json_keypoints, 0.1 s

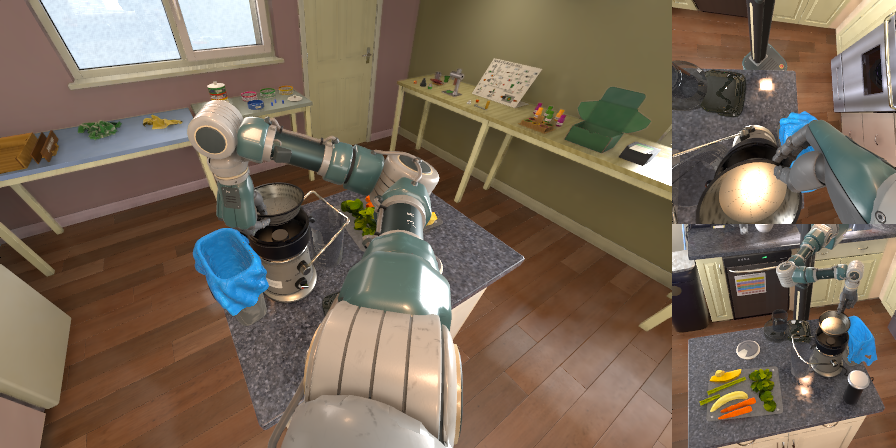R 356 -479 332, 6 -63 -77, -8 77 -63, 0, tips 15 39 124, 24 51 125, 6 53 124, -10 42 56, -22 42 51. Base. Head -74 42. Camera 75 -88 727, 20 -71 -68, -96 -28 0
{"arm": {"points": [348.9, -403.0, 424.7, 356.8, -486.3, 338.1, 355.3, -470.9, 325.4], "thumb": [14.7, 38.8, 124.3], "index": [24.0, 51.4, 125.4], "middle": [5.5, 53.3, 124.1], "ring": [-10.4, 42.0, 56.2], "little": [-21.9, 41.7, 51.3]}, "base": [0.0, 0.0, 0.000], "head": [-1.292, 0.737]}

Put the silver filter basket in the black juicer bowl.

{"arm": {"points": [348.8, -406.0, 418.6, 358.9, -491.2, 334.2, 357.0, -476.2, 321.1], "thumb": [17.0, 54.5, 118.1], "index": [21.8, 43.9, 122.4], "middle": [5.3, 47.8, 121.3], "ring": [-10.6, 42.3, 55.9], "little": [-21.2, 40.8, 51.9]}}
